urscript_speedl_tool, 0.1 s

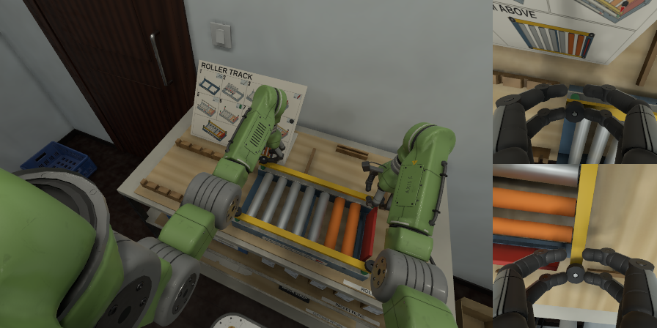R 388 651 377, -8 100 2, 27 1 96, 18, tips 19 -17 130, 18 17 130, -18 19 131, -18 -18 131. L 64 658 545, 2 100 8, 96 1 -27, 18, tips 19 17 131, 18 -17 130, -18 -19 132, -18 20 132. Base. Head 24 52. Camera 1635, 0 79 61, 100 0 0

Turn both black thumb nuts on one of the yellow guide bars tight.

speedl(in_tool([-0.005, 0.042, 0.000, -0.21, 0.02, 2.21]), a=5) # right
rq_move(218) # right
set_thumb([0.000, 0.000, 0.000]) # right
set_index([0.000, 0.000, 0.000]) # right
set_middle([0.000, 0.000, 0.000]) # right
set_ring([0.000, 0.000, 0.000]) # right
speedl(in_tool([-0.002, 0.038, 0.001, -0.21, 0.01, 2.07]), a=5) # left
rq_move(219) # left
set_thumb([0.000, 0.000, 0.000]) # left
set_index([0.000, 0.000, 0.000]) # left
set_middle([0.000, 0.000, 0.000]) # left
set_ring([0.000, 0.000, 0.000]) # left
set_base([0.000, 0.000, 0.00])
set_head([0.00, 0.00])
